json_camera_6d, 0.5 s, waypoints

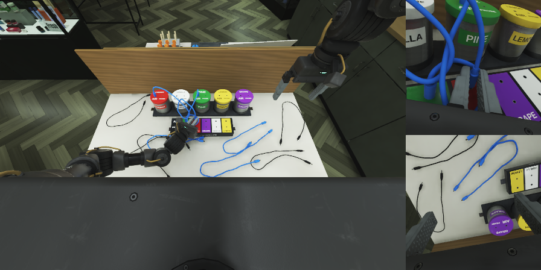R 301 -130 445, 0 46 89, -100 0 0, 110. L -45 -88 760, 41 -63 66, 90 37 -21, 12. Base. Head 0 63. Camera 708, 0 -46 -89
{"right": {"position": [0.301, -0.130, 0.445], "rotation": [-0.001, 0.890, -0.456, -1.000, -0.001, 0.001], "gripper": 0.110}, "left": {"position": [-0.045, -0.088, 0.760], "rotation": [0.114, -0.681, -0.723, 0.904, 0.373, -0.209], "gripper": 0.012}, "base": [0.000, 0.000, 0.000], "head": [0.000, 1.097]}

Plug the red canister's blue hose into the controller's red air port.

{"right": {"position": [0.300, -0.131, 0.446], "rotation": [-0.001, 0.889, -0.458, -1.000, 0.000, 0.002], "gripper": 0.110}, "left": {"position": [-0.043, -0.084, 0.763], "rotation": [0.147, -0.679, -0.719, 0.880, 0.422, -0.219], "gripper": 0.000}, "base": [0.000, 0.000, 0.000], "head": [0.000, 1.097]}
